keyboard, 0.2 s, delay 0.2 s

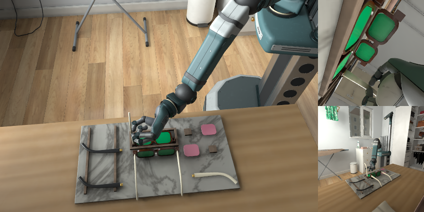R -96 755 429, -98 14 -12, 11 -13 -99, 1, tips 17 34 106, 19 56 108, 6 45 64. Base. Camera 846, 0 81 58, 100 0 0

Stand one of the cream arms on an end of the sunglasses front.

> z2 thumb 0 -4 1 index 0 5 1
